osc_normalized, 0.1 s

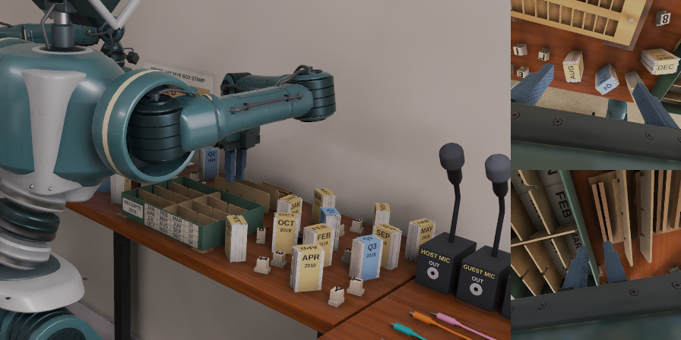R 457 -23 894, 0 0 -100, 100 0 0, 22. L 379 339 983, -1 0 -100, 0 -100 0, 110. Base. Camera -620 -1021 1377, 72 63 -30, 67 -74 5

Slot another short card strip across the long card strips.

[0.100, 0.008, -0.007, 0.000, 0.000, 0.000, 0.60, 0.000, 0.000, 0.000, 0.000, 0.000, 0.000, -1.00, 0.000, 0.000, 0.000]
